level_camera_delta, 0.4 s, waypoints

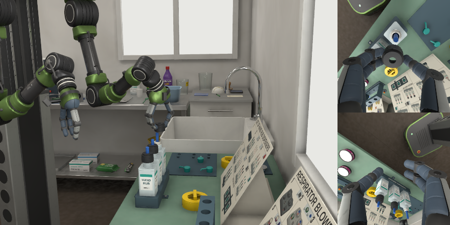R -331 310 1178, 0 100 0, -58 0 82, 41, tips 0 -30 145, 12 29 147, -12 28 146. L -42 341 1406, -2 100 0, 85 2 52, 34, tips 0 25 145, 12 -25 147, -12 -25 146. Base. Camera 592, 0 20 98, 100 2 0

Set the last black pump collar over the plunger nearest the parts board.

R500500500500500500499t500500500i500500500m500500500 L493506519500500503485t500488497i500510498m500510497 B500500500
